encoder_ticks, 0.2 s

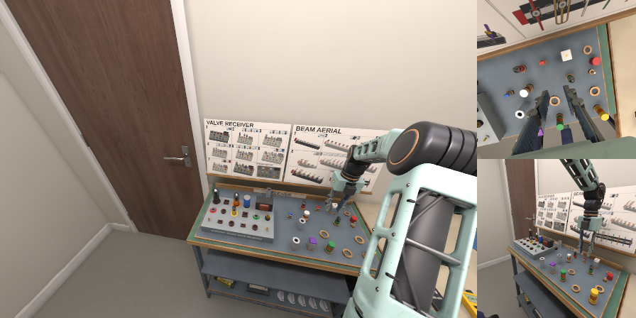R joints 26 41 11 84 -8 55 -14, 567 -187 132, 1 1 -100, 0 -100 -1, 36. Torso joints 377. Base. Camera 7 151 714, 82 15 -55, 18 -98 0
2349,2515,2168,3005,1960,2678,1890,36,377,0,0,2048

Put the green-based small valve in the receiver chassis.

2373,2561,2159,2954,1955,2685,1856,36,377,0,0,2048
